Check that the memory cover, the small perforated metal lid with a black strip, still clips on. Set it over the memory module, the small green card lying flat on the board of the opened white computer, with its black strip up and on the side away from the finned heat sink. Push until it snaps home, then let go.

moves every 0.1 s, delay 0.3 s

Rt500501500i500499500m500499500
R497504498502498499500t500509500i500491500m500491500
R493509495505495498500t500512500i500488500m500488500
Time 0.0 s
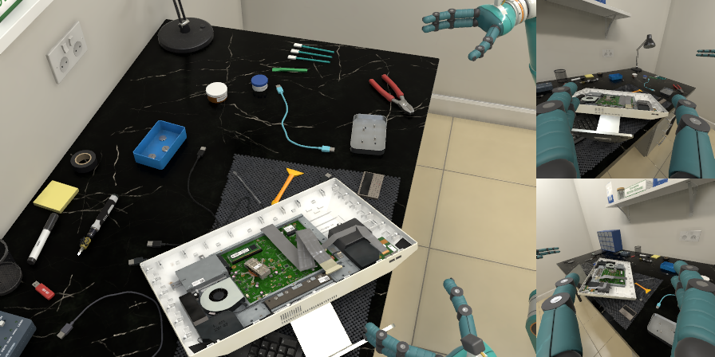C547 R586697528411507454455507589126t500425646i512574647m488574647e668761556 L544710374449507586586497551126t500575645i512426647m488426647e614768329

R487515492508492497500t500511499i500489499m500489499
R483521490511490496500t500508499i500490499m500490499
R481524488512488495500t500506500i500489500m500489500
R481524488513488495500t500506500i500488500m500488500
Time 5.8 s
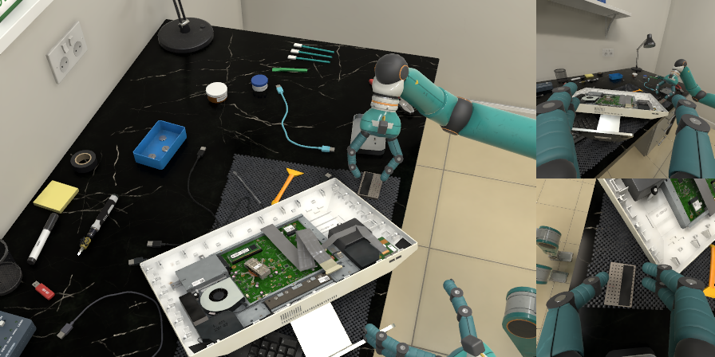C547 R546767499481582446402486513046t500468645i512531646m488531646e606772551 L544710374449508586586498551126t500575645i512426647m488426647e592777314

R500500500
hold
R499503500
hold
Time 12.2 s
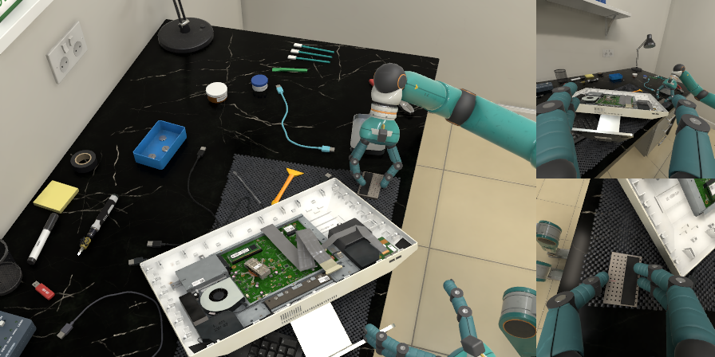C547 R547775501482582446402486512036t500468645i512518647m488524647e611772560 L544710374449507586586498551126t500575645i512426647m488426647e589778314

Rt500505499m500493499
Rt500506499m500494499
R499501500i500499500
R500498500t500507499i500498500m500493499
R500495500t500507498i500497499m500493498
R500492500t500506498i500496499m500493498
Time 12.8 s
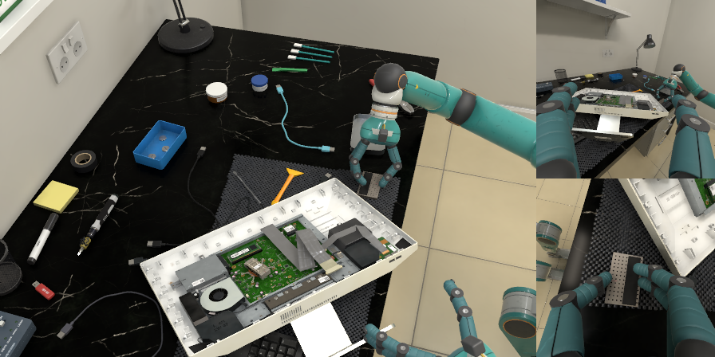C547 R547775501482582446402486512032t500472645i512518646m488525647e611772560 L544710374449507586586498551126t500575645i512426647m488426647e589778314

R500489500
R500486500t500507498i500497499m500492498
R500486500t500508498i500497499m500491497e498487500
R500490500m500490497e500490501
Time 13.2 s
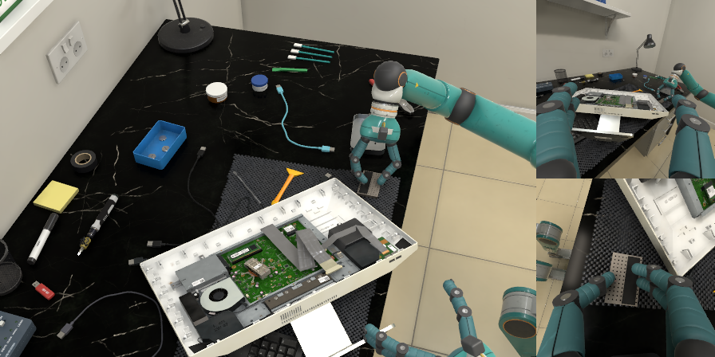C547 R547773501482582446402486512026t500477644i512516645m488523647e610771560 L544710374449507586586498551126t500575645i512426647m488426647e589778314

R500496500t500509497i500498499m500489497e501496501
hold
hold
hold
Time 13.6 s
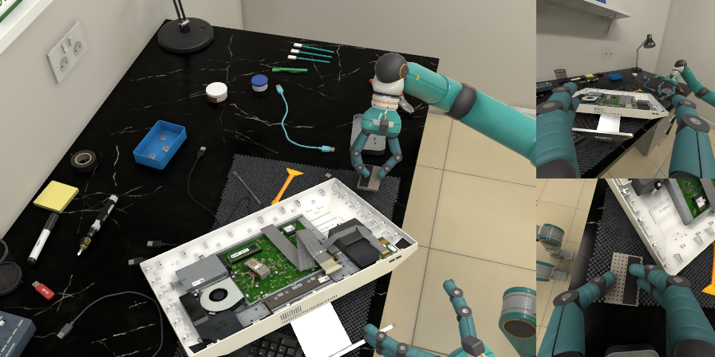C547 R547767501482582446402486512024t500477645i512512644m488523647e609767560 L544710374449507586586498551126t500575645i512426647m488426647e589778314

R494486496499503500500
R487472491497506500500
R478468484496509500500
R470473479494512499500
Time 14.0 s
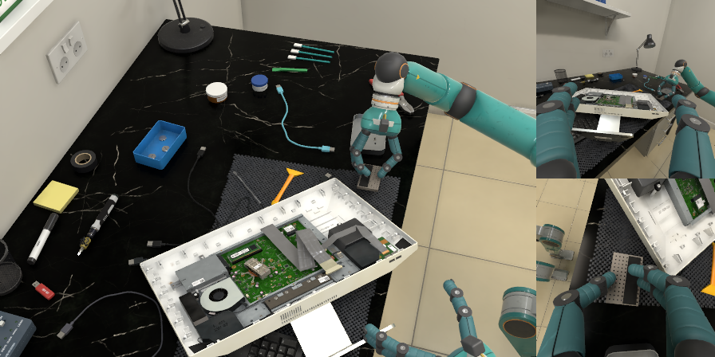C547 R547767501482582446402486512023t500478644i512512643m488524647e609767560 L544710374449507586586498551126t500575645i512426647m488426647e589778314

R462483475493514499500
R457493472492516500500t500511496i500497499m500486495
R455498470492517500500t500514495i500495499m500484495
R455500470492517500500t500517494i500494498m500482494
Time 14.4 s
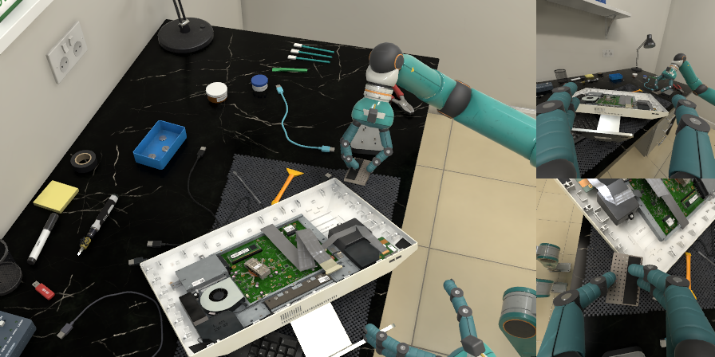C547 R538755495476579443404488525023t500478644i512511643m488524647e602759553 L544710374449507586586498551126t500575645i512426647m488426647e589778314

R455499470492517500500t500518493i500494498m500480493
R454500470492517500500t500518492
R454500469492517500500t500518492m500477492
R454500469492517500500t500518492i500498499
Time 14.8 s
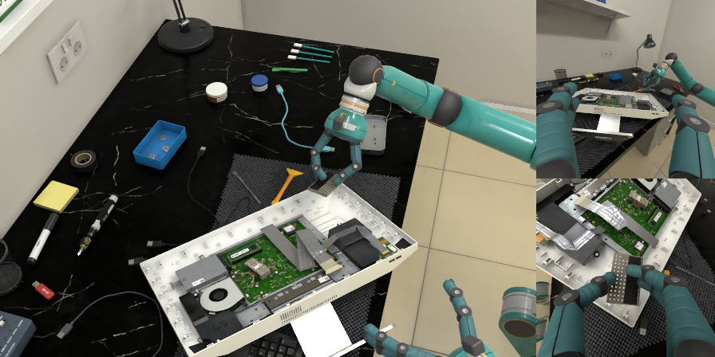C547 R519753483463573442412493548020t500479644i512507642m488525647e593757542 L544710374449507586586498551126t500575645i512426647m488426647e589778314

R456501470492516500500t500519492i500498499m500475491
R459504471493515500500t500519491
R465508474495512501500t500519491i500498499m500473490
R472512478496509501500
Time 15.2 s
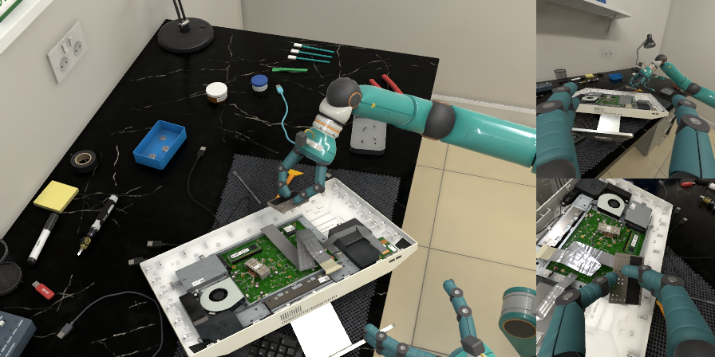C547 R498753471449566445427501568017t500481643i512503641m488526648e586754528 L544710374449507586586498551126t500575645i512426647m488426647e589778314

R478516482497506501500
R483517485
R490511491500502500500t500516493i500501501m500475491
Rt500510496i500506503m500480493
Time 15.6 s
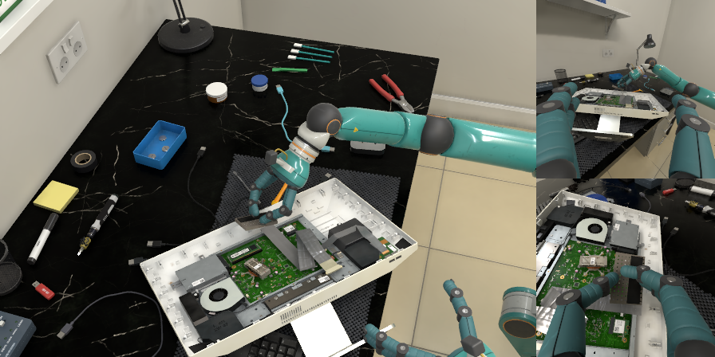C547 R483756460440562449439507579015t500482643i512501640m488527648e581751512 L544710374449507586586498551126t500575645i512426647m488426647e589778314

Rt500504499i500510504m500485495
hold
hold
R500500500
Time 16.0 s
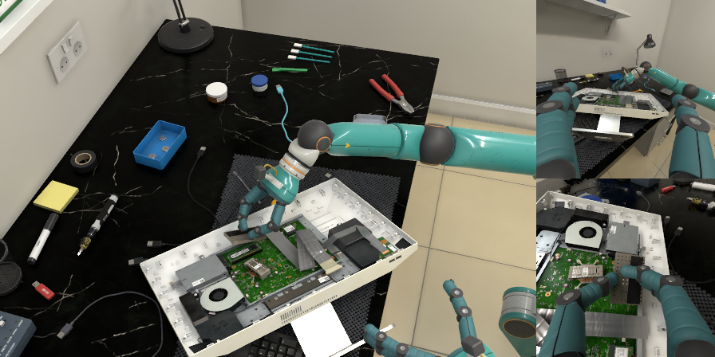C547 R478760456439562451442508581016t500482643i512503641m488527648e580751505 L544710374449507586586498551126t500575645i512426647m488426647e589778314

hold
Rt500507497
hold
hold
R497505498501499499500
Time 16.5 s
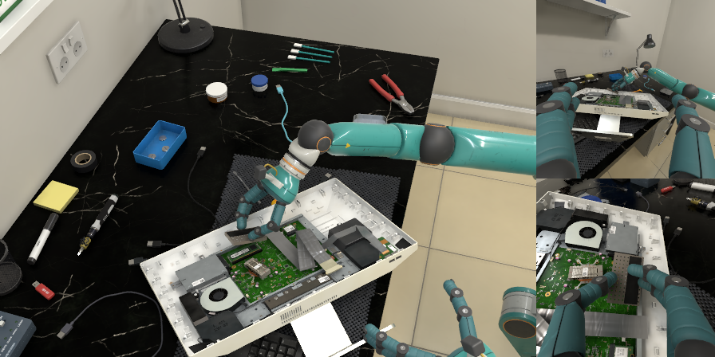C547 R478760456439562451442508581022t500479644i512511644m488525647e580751506 L544710374449507586586498551126t500575645i512426647m488426647e589778314

R494510496503499498500
R495512494
R497511496
R498507499
hold
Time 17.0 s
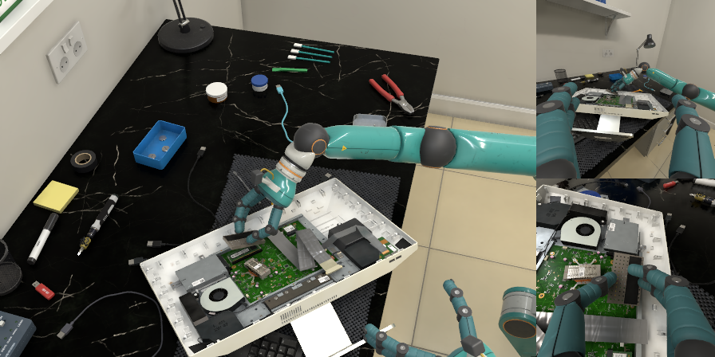C547 R476763455440564451442507581022t500479644i512511644m488525647e580749502 L544710374449507586586498551126t500575645i512426647m488426647e589778314

hold
hold
hold
hold
R500500500
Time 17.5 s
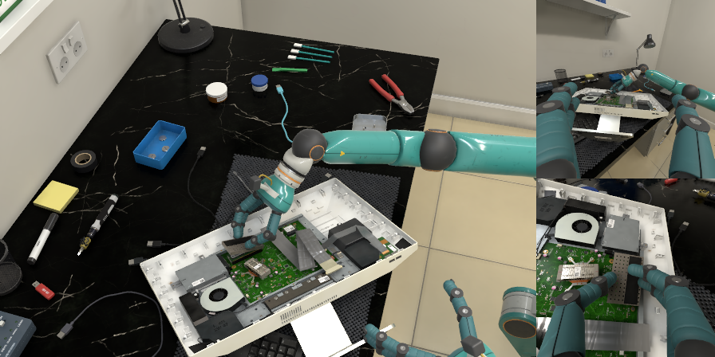C547 R476765454440564452442506581022t500479644i512511644m488525647e580750500 L544710374449507586586498551126t500575645i512426647m488426647e589778314

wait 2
R500503499501500498500
R500505498502499497500
R500506497502499498500
R500506498501500498500
R500506498
R500504498
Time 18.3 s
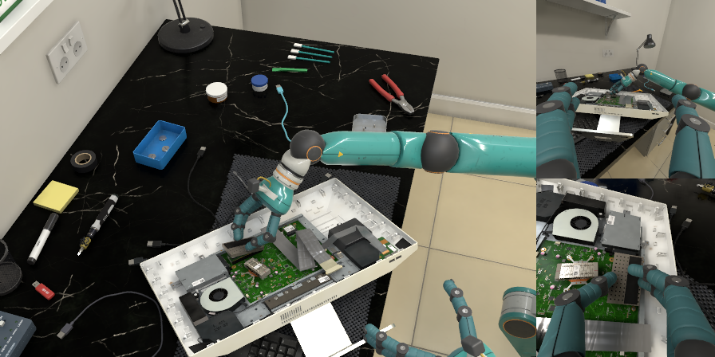C547 R476767454442566452441507581022t500479644i512511644m488525647e580748496 L544710374449507586586498551126t500575645i512426647m488426647e589778314

R499504500
Rt500507498i500499500m500489497
R500502499t500510496i500497498m500487496
Rt500513495i500495498m500485495
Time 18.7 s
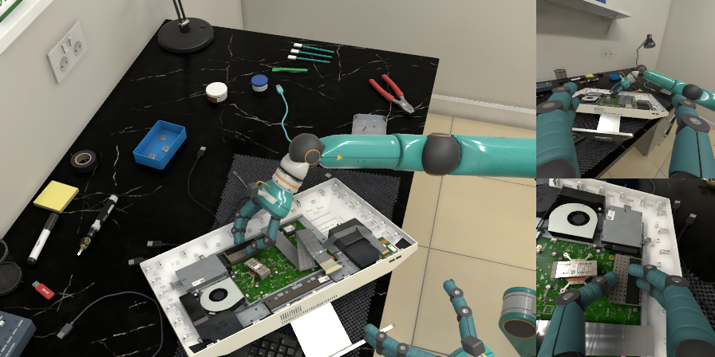C547 R476769453443567453441507581019t500480644i512511644m488522646e581747493 L544710374449507586586498551126t500575645i512426647m488426647e589778314

Rt500516493i500494497m500482494
Ri500495498
R499502501t500511496i500502501m500487496
R499501502499500501500t500499500i500515504m500497499
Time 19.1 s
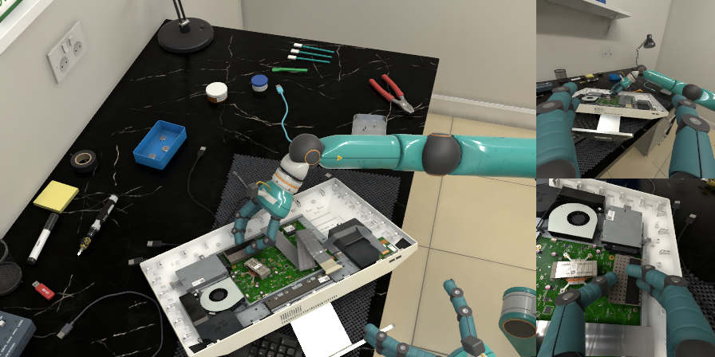C547 R476769453443567453441507581018t500480644i512508642m488522646e581747493 L544710374449507586586498551126t500575645i512426647m488426647e589778314

R498500503t500491502i500522505m500504500
R498499504t500490502i500519504m500506500
R499496501499501501500t500491501i500511502m500507501
R500494501499501502500t500497501
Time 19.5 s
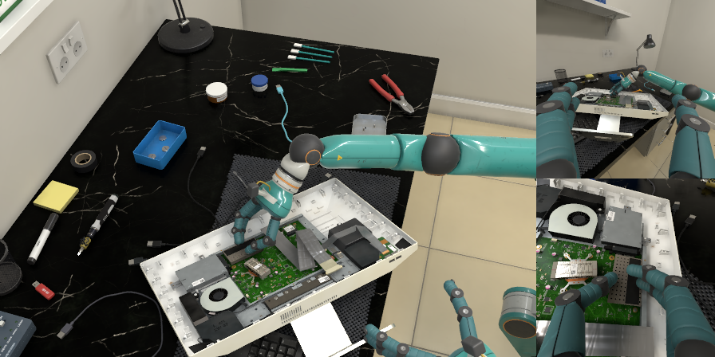C547 R476769453442566453441507581021t500479644i512513644m488522646e580748494 L544710374449507586586498551126t500575645i512426647m488426647e589778314

Rm500501500
R500499500t500501500
hold
hold
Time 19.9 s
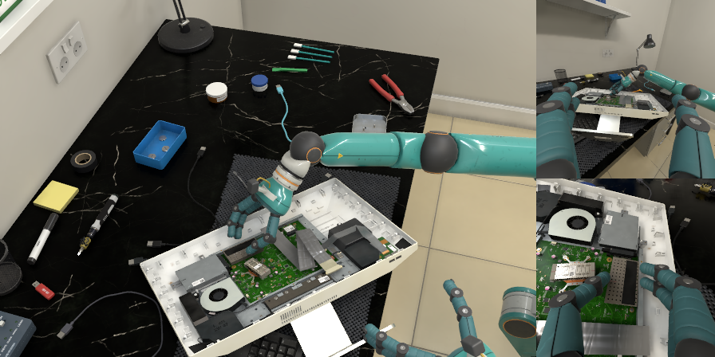C547 R475767454441565452442506581041t500470646i512528647m488528647e580749497 L544710374449507586586498551126t500575645i512426647m488426647e589778314

hold
R493502508500500504500
R487504515501501507500
R489507514501501506500
R494507506500501504500
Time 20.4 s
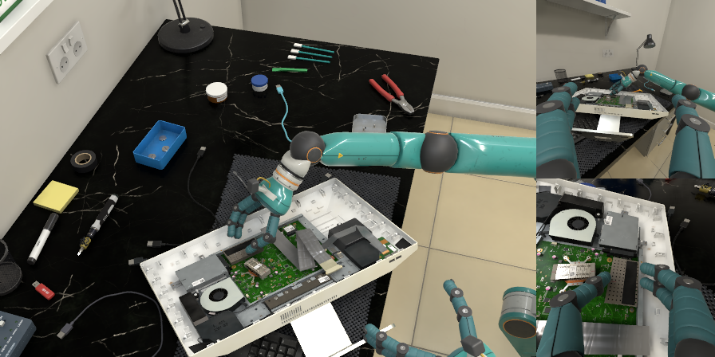C547 R475767454440565452442506581040t500471646i512528647m488528646e580749497 L544710374449507586586498551126t500575645i512426647m488426647e589778314

R498508502500500502500
R499507500500500501500
R500508499
R501511498
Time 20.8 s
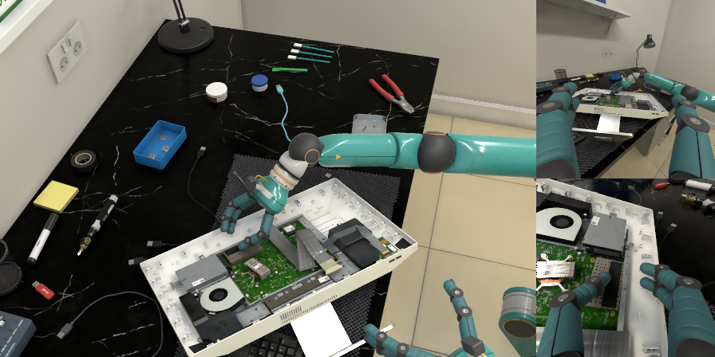C547 R471770459435560454443501582040t500471646i512528647m488528646e580752501 L544710374449507586586498551126t500575645i512426647m488426647e589778314

R501513498
R500515499
R500515500t500496501
hold
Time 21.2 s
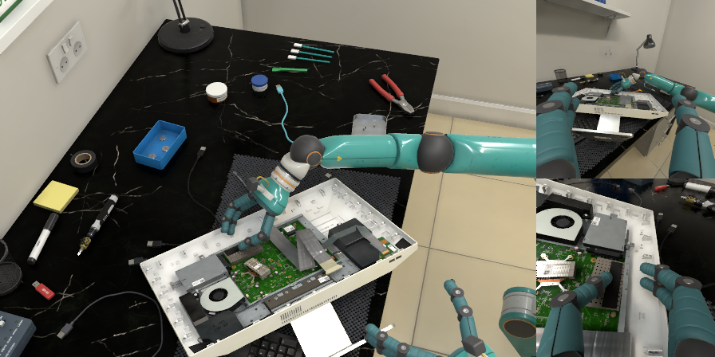C547 R471770458434558453443501582038t500473645i512528647m488528646e580755503 L545709374449507586586498551126t500575645i512426647m488426647e589778314

Rt500495501
Rt500495502
R499514500t500494502
hold
Rt500494502
R499513500t500489502i500504500m500504500
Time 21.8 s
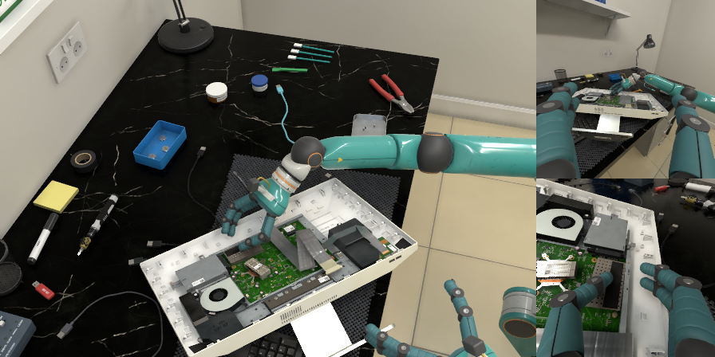C547 R471770458434558452443502582037t500473644i512528647m488528646e580756504 L545709374449507586586498551126t500575645i512426647m488426647e589778314

R498504502502500500500t500478501i500513500m500513500
R499493504502500501500t500472500i500515500m500515500
R506481506502500500500t500472499
R514472508502500499500i500506500m500506500
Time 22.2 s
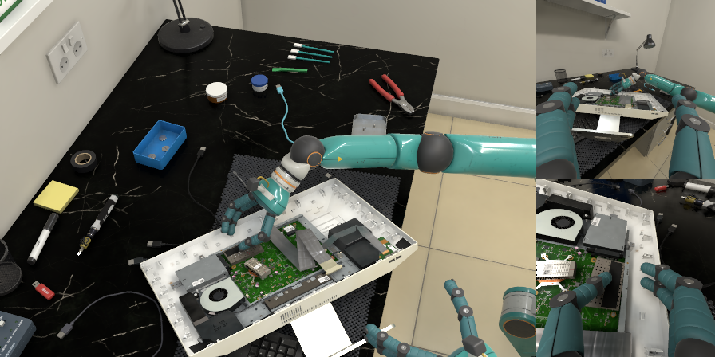C547 R471770459434558453443502582042t500471645i512530647m488530646e580756503 L545709374449507586586498551126t500575645i512426647m488426647e589778314

R520469512502499497500t500503500
R524470512503498495500t500510501
R524473511503498495500t500511501
R520478509502499496500t500506500e503492510
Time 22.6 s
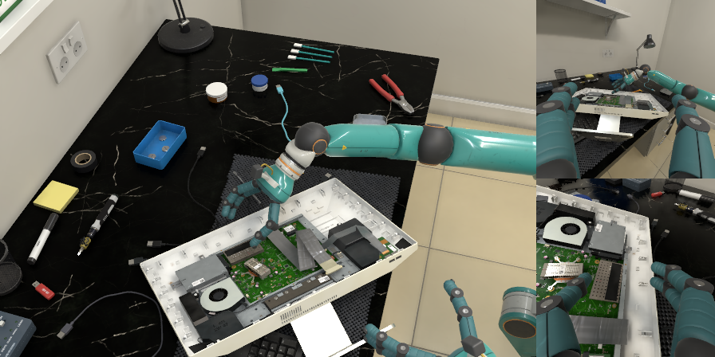C547 R475762462434560454443500582083t500443645i512543647m488543647e580753508 L544709374449507586586498551126t500575645i512426647m488426647e589778314

R511487506
hold
hold
hold
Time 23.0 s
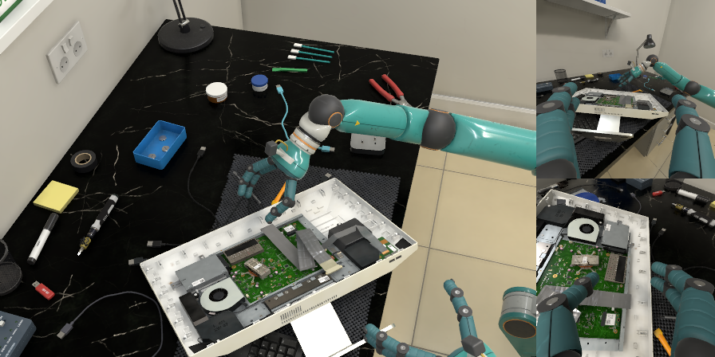C547 R484751466439565455442501581072t500454646i512544647m488544647e582748515 L544709374449507586586498551126t500575645i512426647m488426647e589778314

hold
hold
hold
hold
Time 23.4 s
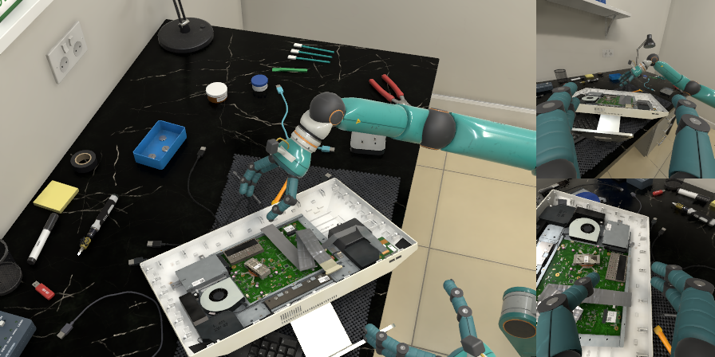C547 R484751466439565455441501581072t500455645i512544647m488544647e582748515 L544710374449507586586498551126t500575645i512426647m488426647e589778314

hold
hold
hold
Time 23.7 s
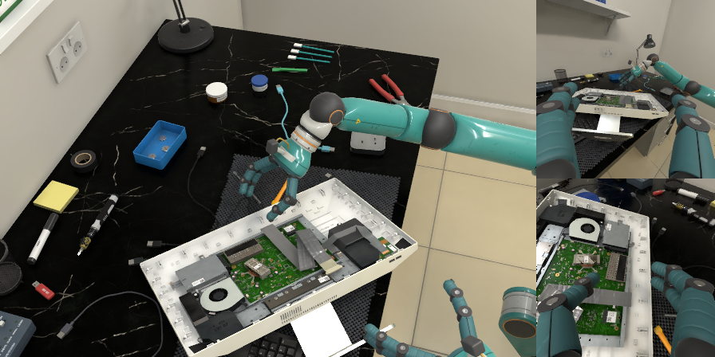C547 R484751466439565455441501581072t500455645i512544647m488544647e582748515 L544710374449507586586498551126t500575645i512426647m488426647e589778314

R500500500
done
